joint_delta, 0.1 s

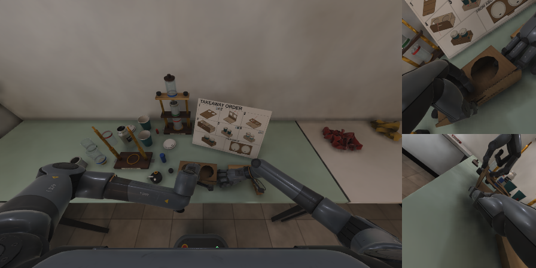R joints 10 45 -40 89 98 -50 -84, 423 -151 765, 4 25 -97, 8 97 25, 28, tips 58 103 74, 33 142 98, 6 153 102, -22 144 97. L joints 44 45 -96 118 3 -73 101, 406 27 866, -4 1 -100, -99 10 4, 20, tips 17 -30 122, 25 -66 123, 6 -67 123, -13 -41 59. Torso joints 775. Base. Head 0 49. Camera 125 1 1528, 66 0 -75, 0 -100 0

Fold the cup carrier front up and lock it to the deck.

R512502472496454513543485t501500500i500497501m500479518r500501500 L514496516493557506475494t500496499i500501500m500502500r500499498 B500500500
